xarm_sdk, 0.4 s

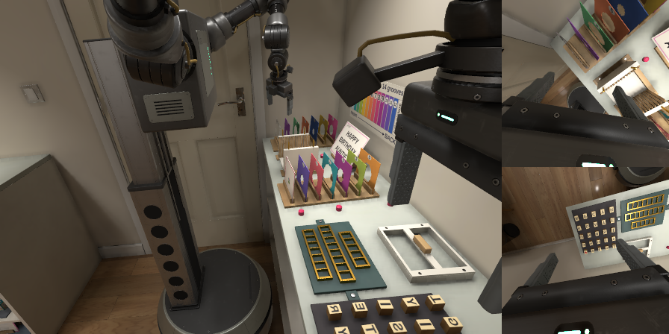R 395 -653 348, 0 0 -100, 0 100 0, 110. L 386 267 225, 4 29 -95, 58 -79 -22, 110. Base. Camera 235 -813 515, 0 88 -47, 100 -4 -8
right.set_servo_cartesian([395.1, -653.4, 347.8, 180.0, 0.0, 180.0])
right.set_gripper_position(850)
left.set_servo_cartesian([386.5, 267.4, 225.1, -167.1, -11.7, 33.6])
left.set_gripper_position(850)
base.move(0.0, 0.0, 0.0)

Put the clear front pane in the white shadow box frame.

right.set_servo_cartesian([395.2, -653.6, 347.7, 180.0, 0.0, 180.0])
left.set_servo_cartesian([385.9, 296.9, 216.7, -171.6, -19.0, 62.5])
